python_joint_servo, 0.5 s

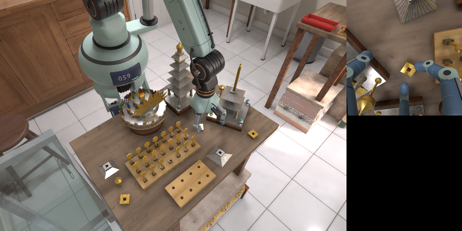R joints -14 39 101 -1 31 137, 479 129 42, 1 3 -100, -54 -84 -3, 70, tips 0 -70 147, 26 15 147, -26 15 146. Torso joints 272. Base. Camera 856 -201 655, -57 31 -76, 51 86 -3
arm.servo_j([-0.240, 0.683, 1.757, -0.023, 0.546, 2.397])
arm.gripper.move(0.070)
arm.move_thumb(0.000, -0.070, 0.147)
arm.move_index(0.026, 0.015, 0.147)
arm.move_middle(-0.026, 0.015, 0.146)
torso.move(0.272)
base.move(0.000, 0.000, 0.000)

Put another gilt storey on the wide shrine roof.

arm.servo_j([-0.239, 0.728, 1.749, -0.016, 0.507, 2.395])
arm.gripper.move(0.071)
arm.move_index(0.026, 0.015, 0.146)
